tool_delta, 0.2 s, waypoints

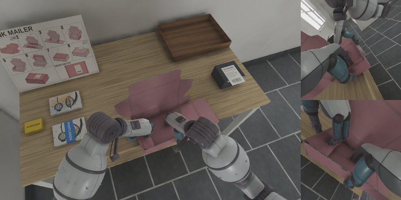R 115 833 307, 2 100 -4, -45 5 89, 80, tips 21 9 153, 30 112 154, 6 107 154. L -34 796 277, -2 99 11, -92 2 -38, 34, tips 21 -31 153, 30 -85 154, 6 -85 155. Base. Camera 1658, 1 87 50, 100 -1 0

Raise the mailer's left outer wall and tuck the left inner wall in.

R499499514507499500496t500503500i500493501m500501501 L498498518481500500499t500500500i500501500m500501500 B501500500
